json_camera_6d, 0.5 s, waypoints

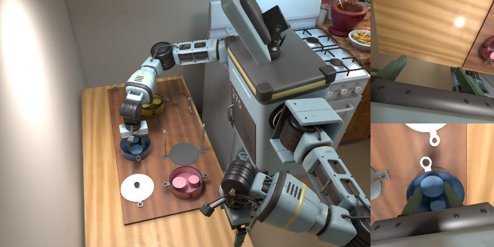R -212 99 1386, 0 73 68, -97 18 -19, 49. L 128 283 908, 1 72 69, -23 -67 71, 110. Base. Camera 1097, 0 -72 -69
{"right": {"position": [-0.212, 0.099, 1.386], "rotation": [0.260, 0.662, -0.703, -0.966, 0.175, -0.192], "gripper": 0.049}, "left": {"position": [0.128, 0.283, 0.908], "rotation": [-0.973, 0.162, -0.163, -0.230, -0.670, 0.706], "gripper": 0.110}, "base": [0.000, 0.000, 0.000]}

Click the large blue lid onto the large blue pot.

{"right": {"position": [-0.212, 0.104, 1.390], "rotation": [0.260, 0.661, -0.704, -0.966, 0.175, -0.193], "gripper": 0.030}, "left": {"position": [0.128, 0.283, 0.908], "rotation": [-0.973, 0.162, -0.163, -0.230, -0.670, 0.706], "gripper": 0.110}, "base": [0.000, 0.000, 0.000]}
